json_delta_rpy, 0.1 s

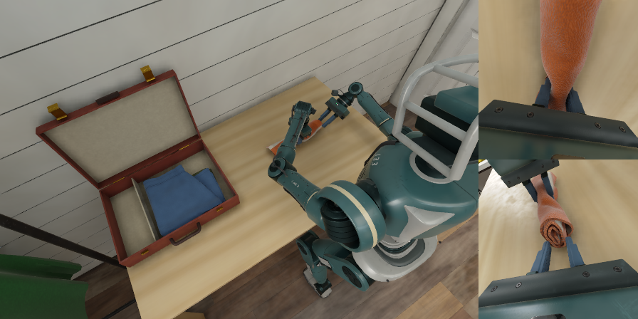R 516 -168 38, 0 81 -59, 100 -6 -8, 30. L 507 -15 23, 1 0 -100, -100 0 -1, 26. Base. Camera -37 514 1006, 51 -20 -84, -49 -87 -9

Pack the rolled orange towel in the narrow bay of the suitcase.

{"right": {"position": {"x": -0.3, "y": -5.3, "z": 0.5}, "rotation": {"roll": -0.1, "pitch": -0.2, "yaw": 0.0}}, "left": {"grip": 0.22}}
